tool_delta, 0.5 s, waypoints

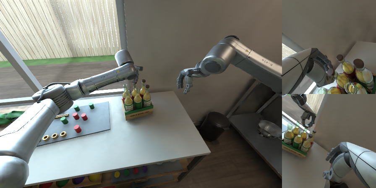R 226 355 460, -1 100 0, -17 0 99, 35, tips 14 25 134, 26 76 136, 7 77 135, -11 44 71. L -44 419 629, 1 100 4, -21 4 -98, 23, tips 15 -30 134, 26 -69 136, 6 -68 136, -11 -47 60. Base. Camera 1487, 0 65 76, 100 0 0

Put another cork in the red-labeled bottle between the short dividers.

R500500500500500500501t500500500m500501500r500500500 L500501505500500500511t499504500i499494500m500493500r500502505 B500500500
